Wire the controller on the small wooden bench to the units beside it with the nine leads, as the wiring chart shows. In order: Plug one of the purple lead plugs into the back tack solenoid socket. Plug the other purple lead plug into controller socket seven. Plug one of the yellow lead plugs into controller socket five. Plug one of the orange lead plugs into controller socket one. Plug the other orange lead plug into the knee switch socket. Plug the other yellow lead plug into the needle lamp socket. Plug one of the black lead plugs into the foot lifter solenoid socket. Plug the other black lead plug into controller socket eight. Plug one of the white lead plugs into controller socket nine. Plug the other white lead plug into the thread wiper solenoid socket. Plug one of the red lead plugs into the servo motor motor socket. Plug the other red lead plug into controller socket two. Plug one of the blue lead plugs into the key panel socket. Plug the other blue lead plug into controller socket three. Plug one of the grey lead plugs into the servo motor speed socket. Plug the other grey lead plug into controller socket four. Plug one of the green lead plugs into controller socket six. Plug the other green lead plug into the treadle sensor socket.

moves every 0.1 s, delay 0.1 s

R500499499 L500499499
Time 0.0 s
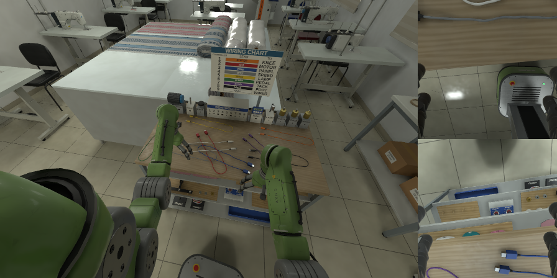C548 R552667326500600500405500530126t518426647i518574647m482574647r482426647e550619250 L457667379500600500595500470126t518574647i518426647m482426647r482574647e456620303 E518549

L498499498
R500499499 L495499497500499500500
R501498500 L489499495500498500500
R501496501 L482499492500497500500
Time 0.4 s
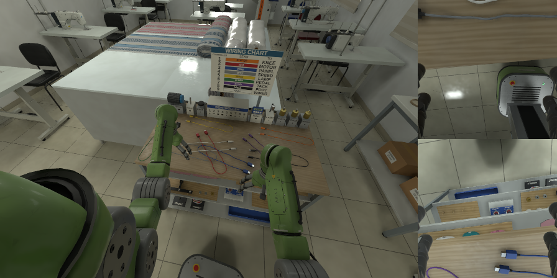C548 R552666326500600500405500530126t518426647i518574647m482574647r482426647e550619250 L455667378500600500596500471126t518574647i518426647m482426647r482574647e456620302 E518549

R500494501 L476499489500497500500
R500493502 L472499486500496500500
R500493503 L469499484500495500500
R500492503 L466500481500494500500
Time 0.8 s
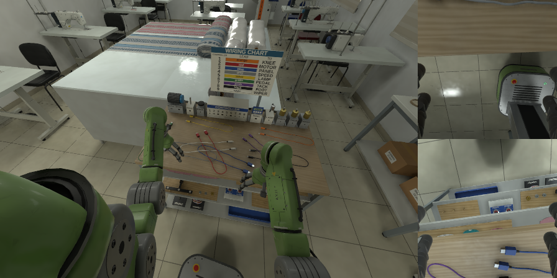C548 R552664327500600500405500530126t518426647i518574647m482574647r482426647e550618251 L444666373500600500597500476126t518574647i518426647m482426647r482574647e452621299 E518549

R500491503 L463499479500494501500
R501491504 L463499476500494501500
R501491504 L464500473500493500500
R501491504 L465499472500493500500e492505484
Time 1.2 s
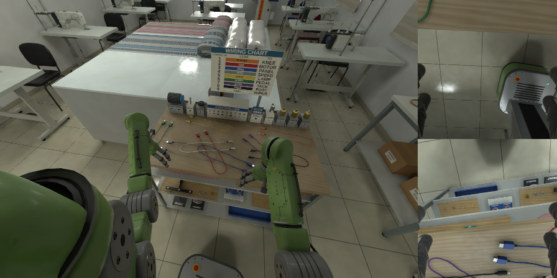C548 R552661329500600500405500530126t518426647i518574647m482574647r482426647e551616254 L428667364500600501599500485126t518574647i518426647m482426647r482574647e448622292 E518549

R501491504 L466499471499494501500e493506485
R501491504 L468499470499493501500e494505485
R500491504 L472499470500493500500
R500492503 L475500470500494500500
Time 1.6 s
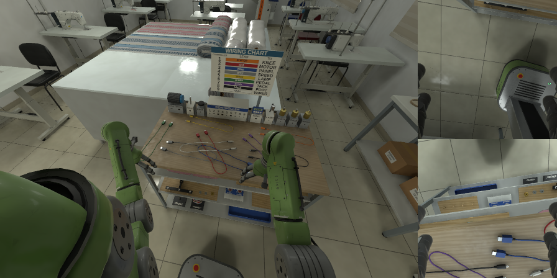C548 R552657332500600500405500530126t518426647i518574647m482574647r482426647e551613256 L413666351500600501600500496126t518574647i518426647m482426647r482574647e445624285 E518549

R501492503 L478500472499495501500
R501492503 L481499474499495501500
R501494502 L485499477499495500500
R501495502 L489499481500496500500
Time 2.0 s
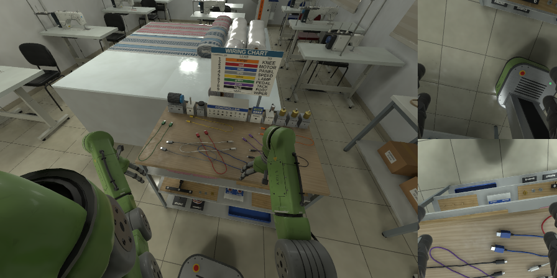C548 R552654333500600500405500530126t518426647i518574647m482574647r482426647e551611259 L404667340500600500600500504126t518574647i518426647m482426647r482574647e444625278 E518549

R501496501 L492500485
R500497500 L495500489499498501500
L498499494
R501499499
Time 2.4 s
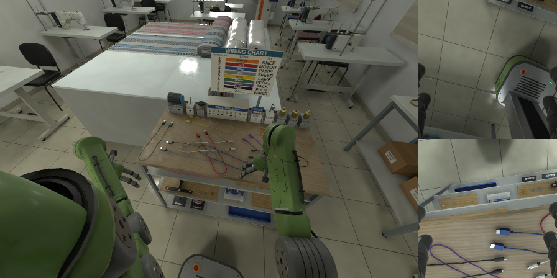C548 R552652334500600500405500530126t518426647i518574647m482574647r482426647e551610260 L400667335500600500600500508126t518574647i518426647m482426647r482574647e444625275 E518549

R501499499 L500499499
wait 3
L501499498
R501499497 L501498497
hold
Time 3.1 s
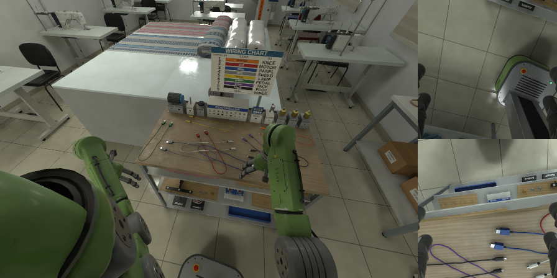C548 R552652334500600500405500530126t518426647i518574647m482574647r482426647e551610260 L400667334500600500600500508126t518574647i518426647m482426647r482574647e444625275 E518549

hold
hold
R501500499 L501500499
R501504499e500504500 L501504499e500502499
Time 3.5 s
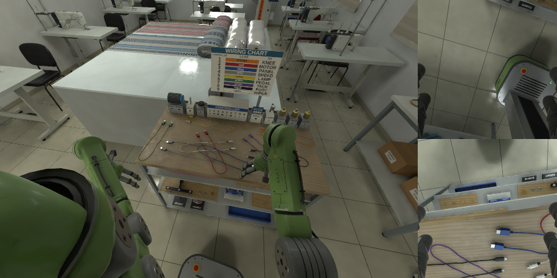C548 R552652334500600500405500530126t518426647i518574647m482574647r482426647e551610260 L400666334500600500600500508126t518574647i518426647m482426647r482574647e444625275 E518549

R500511499e500511500 L501511499e500509499
R500518498e500517500 L501518499e500516499
R501521498e500520500 L500520499e500519500
R501521499e500521500 L500520499e500520500
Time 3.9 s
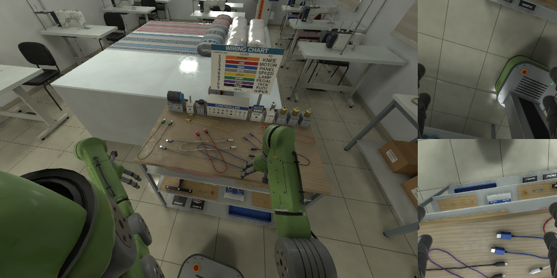C548 R552654334500600500405500530126t518426647i518574647m482574647r482426647e551610260 L400668334500600500600500508126t518574647i518426647m482426647r482574647e445624274 E518549

R501521499e500521500 L501520499e500521500
R500520499e500521500 L501520499e500521500
R500520499e500521500 L500520499e500521500
R501519499e500520500 L500519499e500520500
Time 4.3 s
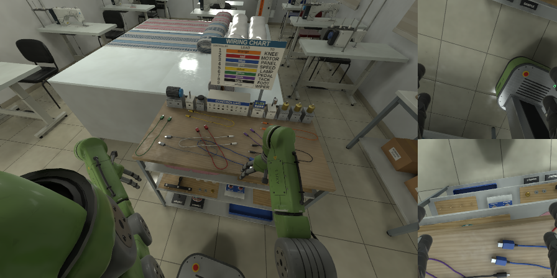C548 R552654334500600500405500530126t518426647i518574647m482574647r482426647e551610259 L400668334500600500600500508126t518574647i518426647m482426647r482574647e445624274 E518549

R501519498e500519500 L501518499e500520500
R501519498e500520500 L501518499e500520500
R500520499e500521500 L500519499e500520500
R500516499e500518501 L500516498e500518500
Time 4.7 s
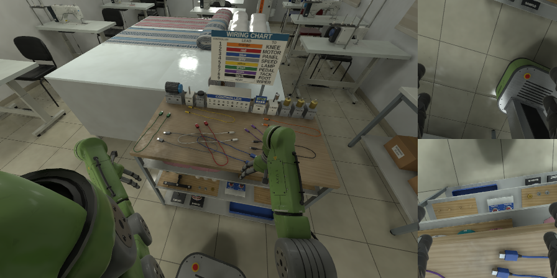C548 R552654334500600500405500530126t518426647i518574647m482574647r482426647e551610259 L400668334500600500600500508126t518574647i518426647m482426647r482574647e445624274 E518549

R501509499e500512501 L501509499e499514501
L501502499e500507501
hold
hold
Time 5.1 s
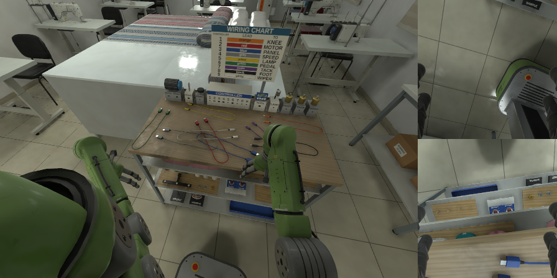C548 R552652334500600500405500530126t518426647i518574647m482574647r482426647e551610260 L400667334500600500600500508126t518574647i518426647m482426647r482574647e445625274 E518549

hold
hold
R500500499
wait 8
B501499502
B506495511
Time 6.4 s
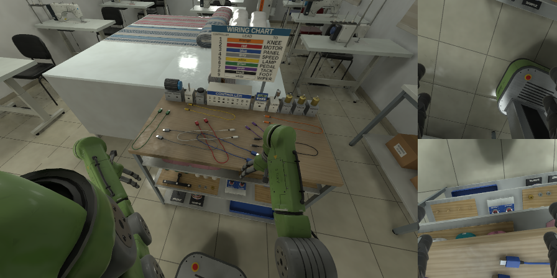C548 R552653334500600500405500530126t518426647i518574647m482574647r482426647e551610260 L400667334500600500600500508126t518574647i518426647m482426647r482574647e445625274 E518549

B514490524
B523485536
B530480547
B536476557
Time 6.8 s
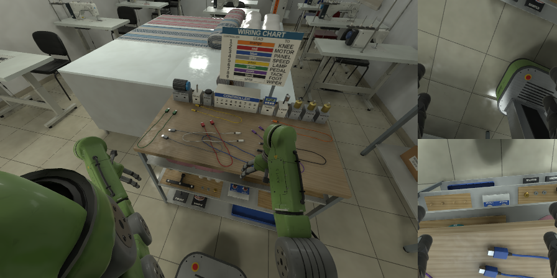C548 R553652335500600500405500530126t518426647i518574647m482574647r482426647e551610259 L401667335500600500600500508126t518574647i518426647m482426647r482574647e445625276 E518549

B541474565
L500500500 B544472571
B546471574
B547471575
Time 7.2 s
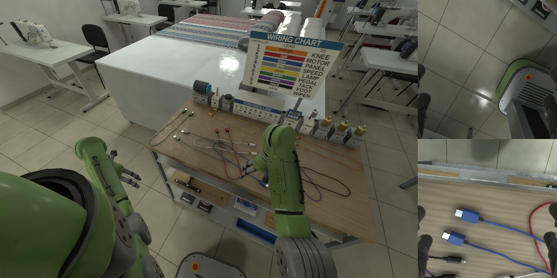C548 R552653334500600500405500530126t518426647i518574647m482574647r482426647e549610257 L400667334500600500600500508126t518574647i518426647m482426647r482574647e443625275 E518549

B546471574
B543472570
B539475564
B534478555
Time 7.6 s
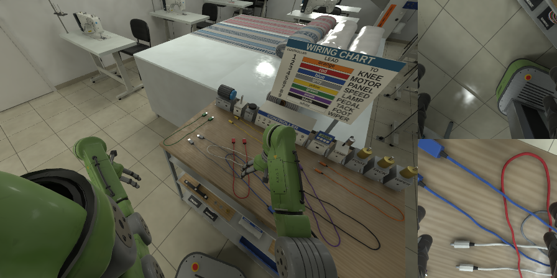C548 R552653334500600500405500530126t518426647i518574647m482574647r482426647e549610257 L400667334499600500600501508126t518574647i518426647m482426647r482574647e443625274 E518549

B528481545
B521486534
B513491522
B505496509
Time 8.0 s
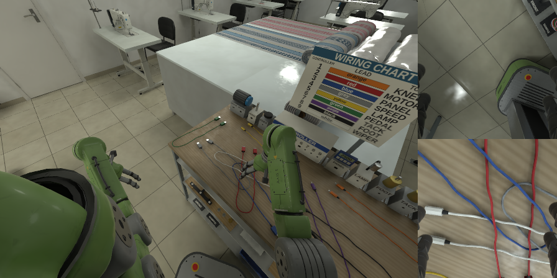C548 R552653333500600500405500530126t518426647i518574647m482574647r482426647e549610258 L400667334499600500600501508126t518574647i518426647m482426647r482574647e443625273 E518549

hold
hold
hold
hold
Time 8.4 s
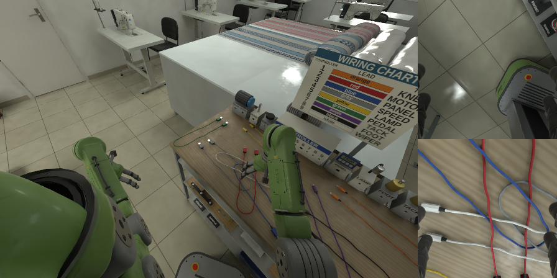C548 R552652334500600500405500530126t518426647i518574647m482574647r482426647e551610260 L400667334500600500600500508126t518574647i518426647m482426647r482574647e445625275 E518549

hold
hold
hold
hold
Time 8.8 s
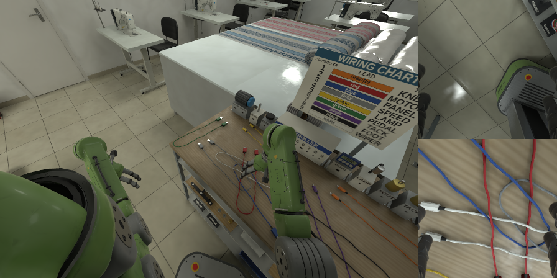C548 R552653334500600500405500530126t518426647i518574647m482574647r482426647e551610259 L400667334500600500600500508126t518574647i518426647m482426647r482574647e444625274 E518549

E498500
E483500
E454501
E420502
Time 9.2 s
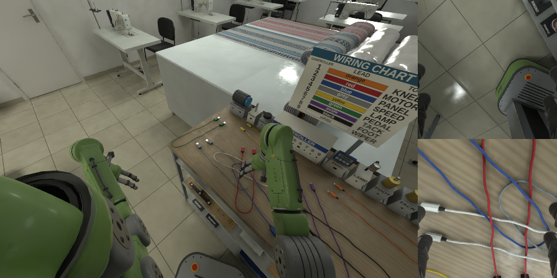C548 R548653336500600500404500527126t518426647i518574647m482574647r482426647e550610262 L397667330500600500599500512126t518574647i518426647m482426647r482574647e443625272 E516549

E392503
E376503
E376503
E393503
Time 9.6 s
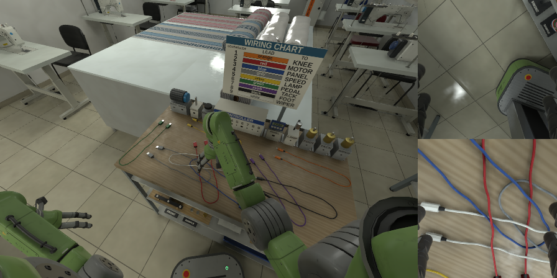C549 R498652347500600500402500481126t518426647i518574647m482574647r482426647e532610281 L364667275500600500584500555126t518574647i518426647m482426647r482574647e431625244 E489549

E423502
hold
hold
hold
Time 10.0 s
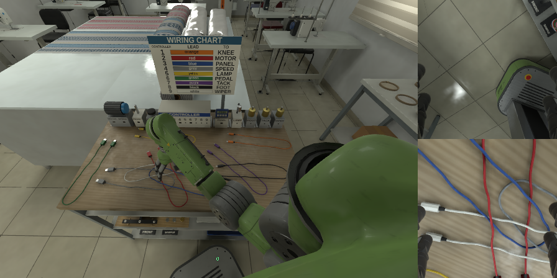C549 R461652341500600500413500451126t518426647i518574647m482574647r482426647e515610289 L358667230500600499562500578126t518574647i518426647m482426647r482574647e431625222 E471550

hold
hold
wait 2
R506500503500499500500t500505500i500495500m500495500r500505500
R512500508500498500500t500510500i500490500m500490500r500510500
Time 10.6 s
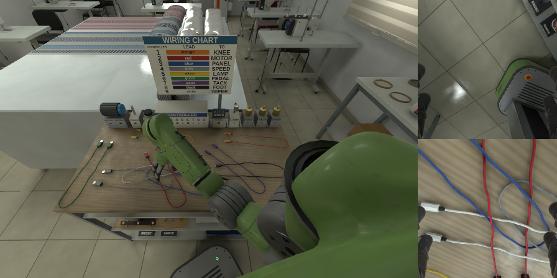C549 R460652341500600500414500450126t518426647i518574647m482574647r482426647e514610289 L358667228500600500561500579126t518574647i518426647m482426647r482574647e432625221 E470550

R522500514500497500500t500512500i500489500m500489500r500511500
R531501520500496500500t500510500i500489500m500489500r500511500
R538502526500494500500t500507500i500489500m500489500r500511500
R542502530500493500500t500505500i500489500m500489500r500511500
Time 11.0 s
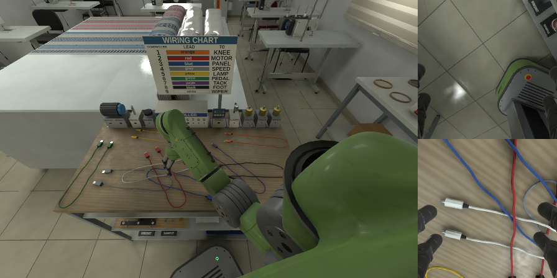C549 R471653348500600499417500445104t518440647i518560647m482560647r482440647e517610290 L358667228500600500561500579126t518574647i518426647m482426647r482574647e432625221 E470550

R544501530501493500500t500505500i500489500m500489500r500511500e511501509
R544502530501493500500t500506500i500489500m500489500r500511500
R544502530501493499500t500507499i500489495m500489495r500511495
R544502531501493499500t500508500i500489491m500489491r500511491
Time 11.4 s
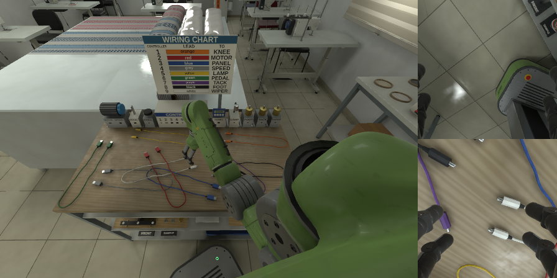C549 R489653362499600500423499436084t518447647i518547647m482547647r482453647e522609294 L358666228500600500561500579126t518574647i518426647m482426647r482574647e431625221 E470550

R544503530500494500500t500509499i500488485m500488485r500512485
R542503529500494500500t500509496i500489488m500489488r500511488
R535505524501494499500t500509492i500489492m500489492r500511492
R527506518501496499500t500509489i500490497m500490497r500510497e506497510
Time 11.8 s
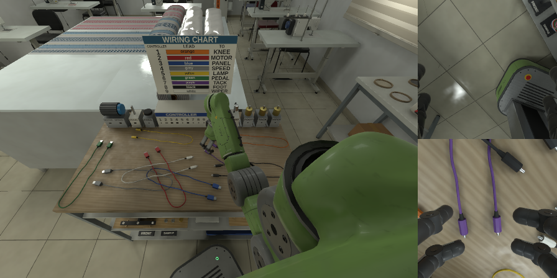C549 R507655375499600499430499429057t518458644i518531632m482531632r482469632e527608301 L358666228500600500561500579126t518574647i518426647m482426647r482574647e431625221 E470550

R517506511501498499500t500511488i500494499m500494499r500506499e504497506
R508505505501499500500t500510492i500495500m500495500r500505500
R503503501t500508495i500495500m500495500r500505500
Rt500506499
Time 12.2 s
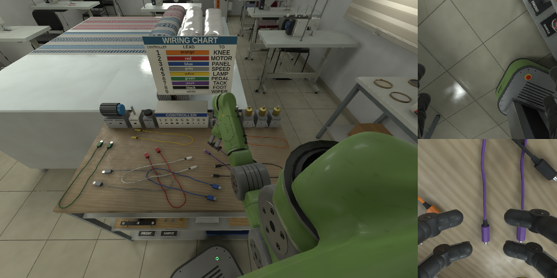C549 R514658379499600500432499426036t518471632i518523631m482523631r482477631e529608305 L358667228500600499561500579126t518574647i518426647m482426647r482574647e431625221 E470550

Rt500505500
Rt500507500
Rt500504498i500496498m500496498r500504498
Rt500501500i500499500m500499500r500501500
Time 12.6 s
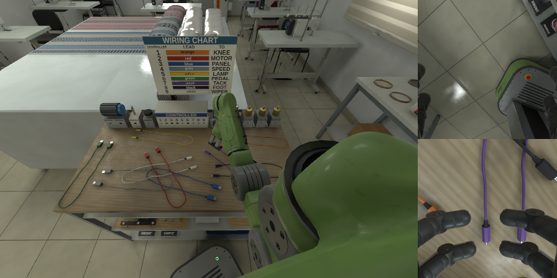C549 R514659379500600500432500426025t518478631i518520631m482520631r482480631e529608305 L358667228500600499561500579126t518574647i518426647m482426647r482574647e431625221 E470550

R500499499t500501499i500497499m500497499r500503499
Rt500501501i500502501m500502501r500498501
hold
R500500499
Rr500499500
hold
R500501500
R500505501
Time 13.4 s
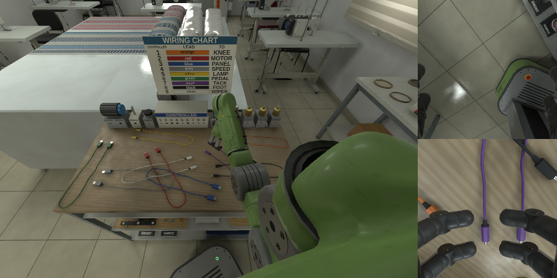C549 R513659379500600500432500426023t518480631i518520631m482520631r482480630e529608304 L358667228500600499561500579126t518574647i518426647m482426647r482574647e431625221 E470550

R499511502
R498518504
R497522504
R498523504
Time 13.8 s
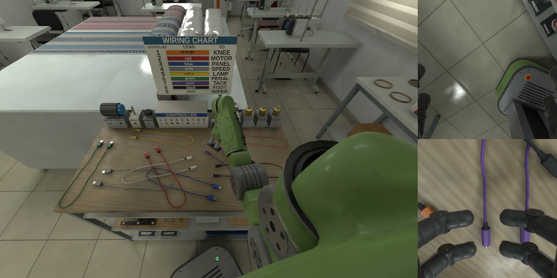C549 R513664380500600500432499426023t518480631i518520631m482520631r482480630e528610306 L358667228500600499561500579126t518574647i518426647m482426647r482574647e431625221 E470550

R499521503501500500500
R499515501
R500509499
R501504499
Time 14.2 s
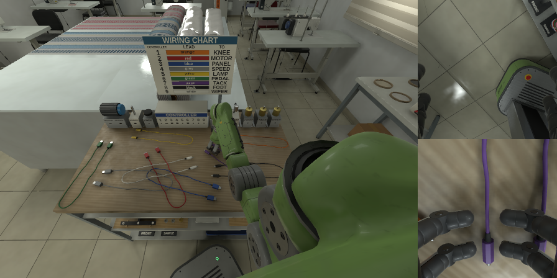C549 R512673382500600500432500427023t518480631i518520631m482520631r482480630e528614306 L358667228500600499561500579126t518574647i518426647m482426647r482574647e431625220 E470550

R501502499
hold
hold
Rt500505500i500495500m500495500r500505500
hold
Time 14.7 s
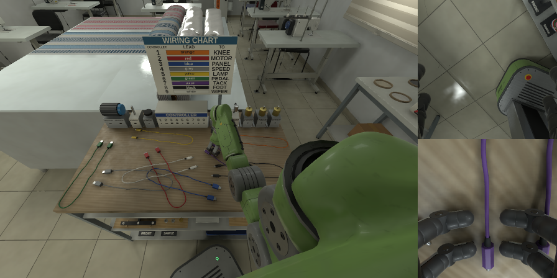C549 R512674382500600500432500426023t518480631i518520631m482520631r482480630e528615306 L358667228500600499561500579126t518574647i518426647m482426647r482574647e431625221 E470550

Rt500505500i500495500m500495500
Rt500503500i500495500m500495500r500505500
Rt500503500i500495500m500495500r500505500
Ri500495500m500495500r500505500
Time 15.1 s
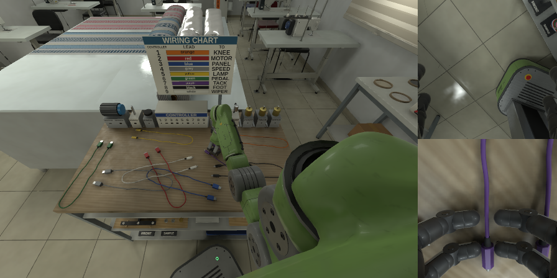C549 R512674382500600500432500426011t518486631i518514630m482514631r482486631e528615306 L358667228500600499561500579126t518574647i518426647m482426647r482574647e431625221 E470550

Rt500503500i500495500m500501500r500499500
Rt500504500i500495500m500501500r500499500
Rt500504500i500495500
Rt500504500i500495500
